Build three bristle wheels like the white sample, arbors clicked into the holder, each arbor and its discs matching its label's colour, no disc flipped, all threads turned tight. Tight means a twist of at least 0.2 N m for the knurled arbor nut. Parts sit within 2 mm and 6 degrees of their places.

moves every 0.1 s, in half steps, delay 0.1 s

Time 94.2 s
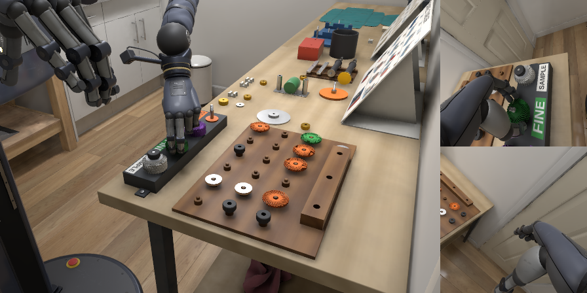C531 R458535344500600500596500471096t515488623i521606624m504606625r487607622l472604602e382523301 L476604432500600500485500599046t515486624i524425626m507424626r490457556l478458551e476535534

L500488500500498500500t500507500i500492500m500491500r500501502l500501501
L500474500i500491500m500491500r500503503l501503503
L504464501500498500500r500501505l501502505e500476500
L524458504500496500500m500497499r500501503
L549460511500492500500r500500502l500500502
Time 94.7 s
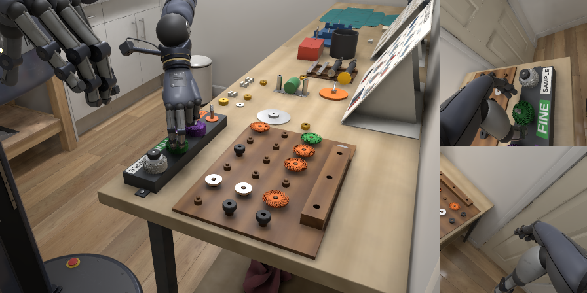C531 R458535344500600500596500471096t515488623i521606624m504606625r487607622l472604602e382523301 L477598432500600500483500599063t514493624i524414626m507414626r490459560l479461555e476533534

L576474517500490500500r500500502l500500502
L594492522500488500500r500500502
L602500522500488500500r500500502
L602502522500488500500r500500502l501500502e505498495
L602500522500488500500r500500502e509498490
